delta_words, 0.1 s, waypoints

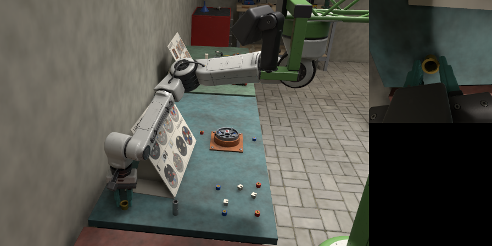R -200 770 908, 0 100 0, 100 0 3, 30. Base. Camera 799, 0 46 89, 100 -1 0

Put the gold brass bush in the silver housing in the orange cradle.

R up 52 tipaway 0 close 30 B500500500
